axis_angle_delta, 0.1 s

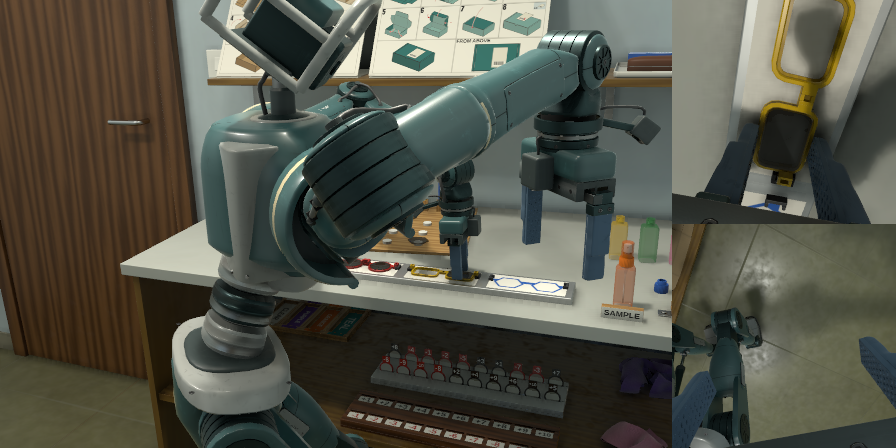R 252 -386 1087, 0 0 -100, -2 -100 0, 110. L 413 168 832, 5 -4 -100, 65 76 0, 39. Base. Camera -191 -1003 1365, 27 91 -31, 95 -30 -5

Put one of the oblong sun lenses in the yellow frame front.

right position: 0.0 0.0 0.0
left position: 0.0 0.0 0.3; gripper: 4.7
base: 0.0 0.0 0.0
